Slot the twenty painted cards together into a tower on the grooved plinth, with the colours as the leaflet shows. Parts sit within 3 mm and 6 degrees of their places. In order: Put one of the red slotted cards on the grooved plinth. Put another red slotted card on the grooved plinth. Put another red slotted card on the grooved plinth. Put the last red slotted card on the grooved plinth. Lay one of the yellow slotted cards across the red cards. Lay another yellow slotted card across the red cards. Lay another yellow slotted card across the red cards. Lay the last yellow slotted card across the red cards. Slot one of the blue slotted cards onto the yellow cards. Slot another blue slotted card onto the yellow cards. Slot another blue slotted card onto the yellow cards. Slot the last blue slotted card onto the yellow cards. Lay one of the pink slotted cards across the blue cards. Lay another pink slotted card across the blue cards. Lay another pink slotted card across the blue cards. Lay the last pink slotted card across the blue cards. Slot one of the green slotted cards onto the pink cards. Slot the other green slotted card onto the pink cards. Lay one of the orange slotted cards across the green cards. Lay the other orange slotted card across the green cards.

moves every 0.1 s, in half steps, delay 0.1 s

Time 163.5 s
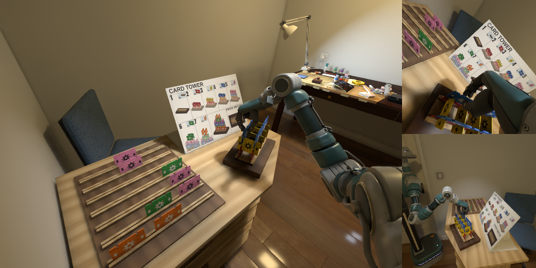C534 R549598403502600501419501559014t515530624i523558625m507560625r490542558l478541553e603597334

Rt500502500i501502500r500499505l500499503
Rt500503500l500500503
R501492496r500500502l500500502e500492500
R501478496i500499500r500500502l501499502e500478500
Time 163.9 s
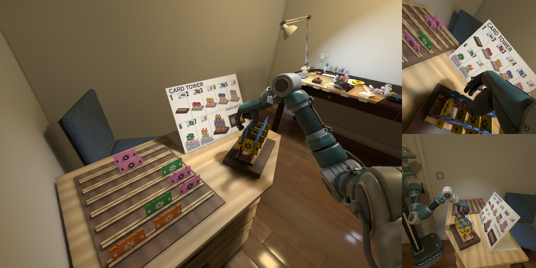C534 R549598403502600501420501559018t515530624i524563625m507563625r490541564l478540557e603597334

R499462497l501499502e499464502
R499450497r500500501e498456506
R499448497r500500501e498454506
R501454498e499456502
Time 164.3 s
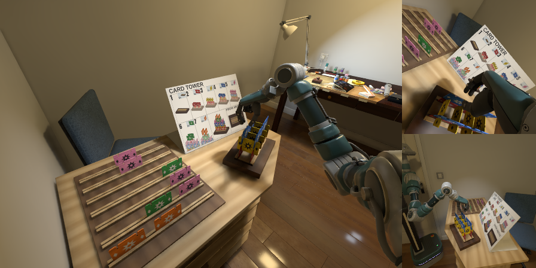C534 R549589402502600501419501559017t515531624i524562625m507563625r490540566l479539559e603590334

R501458498e500458500
R501458498e500458500
R499456497e499458502
R499458497e500460500
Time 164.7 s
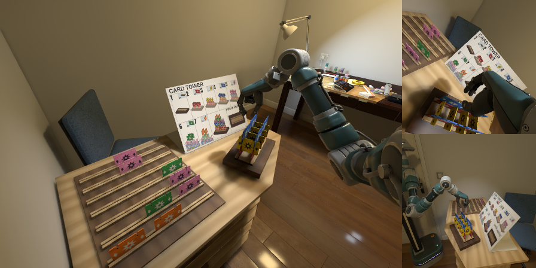C534 R549579403502600501420501559017t515531624i524562625m507563625r490540566l479539559e603581334

R499464497e501462498
R501474498e502466494
R501488498
hold
